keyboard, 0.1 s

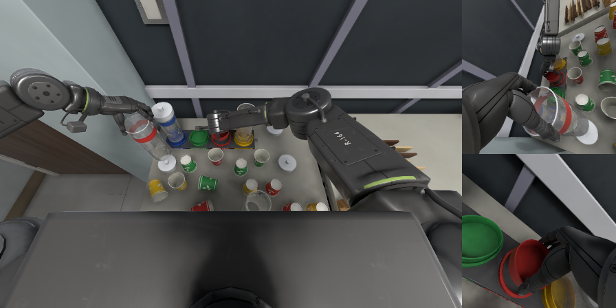R -55 613 438, -1 100 -1, 6 1 100, 80, tips 13 -7 104, 18 85 105, 4 85 105, -10 81 102, -23 80 90. L -285 388 297, 0 100 0, -79 0 -61, 75, tips 12 8 104, 18 -82 106, 4 -78 106, -10 -76 102, -23 -76 91. Base. Head 0 63. Camera 647, 0 89 45, 100 0 0

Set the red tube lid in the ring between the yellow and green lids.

R> x15 L> x15
